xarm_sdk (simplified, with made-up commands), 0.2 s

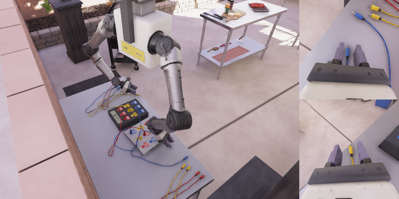R -42 -176 55, -56 69 -46, 78 63 0, 44. L 146 377 46, -17 70 -69, 97 23 0, 30. Base. Camera 768 846 1163, -50 -53 -68, -71 70 -2
right.set_servo_cartesian([-41.7, -175.5, 54.6, 179.7, -62.9, 129.1])
right.set_gripper_position(396)
left.set_servo_cartesian([146.2, 377.2, 45.6, -180.0, -46.3, 103.4])
left.set_gripper_position(267)
base.move(0.0, 0.0, 0.0)

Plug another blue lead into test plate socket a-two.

right.set_servo_cartesian([-41.7, -175.4, 54.7, 179.7, -62.9, 129.1])
left.set_servo_cartesian([146.1, 375.7, 35.5, -180.1, -46.4, 103.3])
left.set_gripper_position(215)
